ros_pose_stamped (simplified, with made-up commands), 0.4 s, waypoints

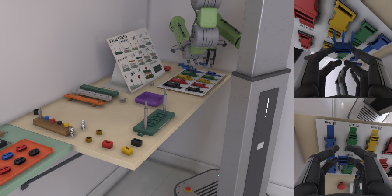R 366 -172 89, 0 0 -100, -54 84 0, 17, tips 18 -17 147, 18 17 147, -18 21 147, -18 -20 147. L 396 -71 91, -25 -35 -90, 82 -57 0, 39, tips 18 27 147, 18 -28 147, -18 -10 143, -18 10 142. Base. Camera -1033 1327 657, 74 -56 -37, -59 -81 4
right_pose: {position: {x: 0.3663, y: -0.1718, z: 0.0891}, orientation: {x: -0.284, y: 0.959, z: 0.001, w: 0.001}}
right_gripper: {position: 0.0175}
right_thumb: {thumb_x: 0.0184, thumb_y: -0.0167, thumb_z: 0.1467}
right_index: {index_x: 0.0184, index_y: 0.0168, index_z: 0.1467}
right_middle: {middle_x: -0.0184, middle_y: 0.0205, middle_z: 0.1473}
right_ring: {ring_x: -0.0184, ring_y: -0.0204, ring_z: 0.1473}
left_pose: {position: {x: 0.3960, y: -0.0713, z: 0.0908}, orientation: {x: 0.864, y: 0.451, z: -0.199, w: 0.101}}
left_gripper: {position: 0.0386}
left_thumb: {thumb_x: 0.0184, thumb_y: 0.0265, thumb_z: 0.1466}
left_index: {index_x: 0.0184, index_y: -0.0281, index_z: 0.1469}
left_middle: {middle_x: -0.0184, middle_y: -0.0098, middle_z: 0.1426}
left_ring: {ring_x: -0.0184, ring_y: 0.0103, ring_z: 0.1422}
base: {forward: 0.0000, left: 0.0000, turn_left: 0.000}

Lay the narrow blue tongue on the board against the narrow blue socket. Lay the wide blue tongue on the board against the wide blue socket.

right_pose: {position: {x: 0.3662, y: -0.1705, z: 0.0895}, orientation: {x: -0.282, y: 0.959, z: -0.002, w: -0.001}}
right_gripper: {position: 0.0178}
right_thumb: {thumb_x: 0.0184, thumb_y: -0.0169, thumb_z: 0.1467}
right_index: {index_x: 0.0184, index_y: 0.0174, index_z: 0.1472}
right_middle: {middle_x: -0.0184, middle_y: -0.0105, middle_z: 0.1333}
right_ring: {ring_x: -0.0184, ring_y: 0.0117, ring_z: 0.1322}
left_pose: {position: {x: 0.3958, y: -0.0699, z: 0.0910}, orientation: {x: 0.864, y: 0.451, z: -0.199, w: 0.103}}
left_gripper: {position: 0.0232}
left_thumb: {thumb_x: 0.0184, thumb_y: 0.0149, thumb_z: 0.1431}
left_index: {index_x: 0.0184, index_y: -0.0102, index_z: 0.1419}
left_middle: {middle_x: -0.0184, middle_y: -0.0095, middle_z: 0.1421}
left_ring: {ring_x: -0.0184, ring_y: 0.0095, ring_z: 0.1420}
base: {forward: -0.0046, left: -0.0436, turn_left: -0.110}
